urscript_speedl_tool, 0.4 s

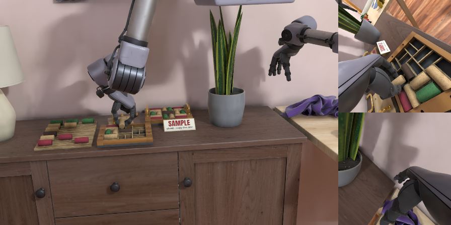R 434 313 1485, -1 100 0, -28 0 96, 96, tips 15 -12 123, 26 105 124, 5 106 125, -16 106 122, -40 102 103. L -195 450 1373, -21 95 23, -97 -18 -14, 17, tips 14 -30 124, 22 -62 125, 5 -62 125, -12 -43 56, -28 -40 51. Base. Camera 499, -1 29 96, 100 3 0

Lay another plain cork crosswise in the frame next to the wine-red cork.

speedl(in_tool([0.000, 0.000, 0.000, 0.00, 0.00, 0.00]), a=5) # right
rq_move(0) # right
set_thumb([0.000, 0.000, 0.000]) # right
set_index([0.000, 0.000, 0.000]) # right
set_middle([0.000, 0.000, 0.000]) # right
set_ring([0.000, 0.000, 0.000]) # right
set_little([0.000, 0.000, 0.000]) # right
speedl(in_tool([0.005, -0.007, 0.011, 0.00, -0.01, 0.01]), a=5) # left
rq_move(248) # left
set_thumb([0.000, 0.000, 0.000]) # left
set_index([0.000, 0.000, 0.000]) # left
set_middle([0.000, 0.000, 0.000]) # left
set_ring([0.000, 0.000, 0.000]) # left
set_little([0.000, 0.000, 0.000]) # left
set_base([0.000, 0.000, 0.000])
